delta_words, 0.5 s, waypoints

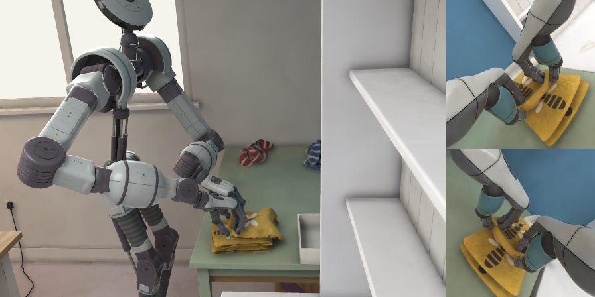R -28 835 1407, 22 98 0, 91 -21 35, 13, tips 22 41 154, 30 74 156, 6 75 155. L -23 832 1514, 30 96 -1, -88 28 39, 14, tips 22 -40 153, 30 -76 155, 6 -73 154. Base. Camera 1685, -2 35 94, 100 7 0

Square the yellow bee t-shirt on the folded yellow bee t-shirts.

R right 1 down 3 close 13t499507500i500492499m500489500 L right 1 down 5 close 14t500490500i500511500m500510500 B500500500
